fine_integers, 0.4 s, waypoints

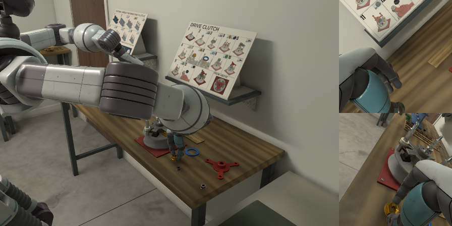R 568 -385 36, 0 0 -100, 14 99 0, 10, tips 21 36 153, 23 79 155, 9 54 87. L 640 50 205, -2 2 -100, -97 25 3, 29, tips 21 -33 153, 33 -82 155, 9 -82 155. Base. Camera -63 -1185 702, 54 73 -42, 80 -60 0
56768,-38480,3647,-2167,-31331,-35,973,2135,3629,15284,2328,7885,15461,871,5398,8749,63967,4989,20526,19197,-24843,-494,2866,2082,-3329,15289,3331,-8223,15461,889,-8245,15452,0,0,0

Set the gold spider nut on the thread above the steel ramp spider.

57317,-34211,10923,-185,-31384,63,0,2230,4640,15122,2435,6914,15295,877,5382,8092,63921,5016,20546,19200,-24846,-490,2896,2086,-3388,15293,3359,-8152,15399,885,-8181,15391,-3,-4,2
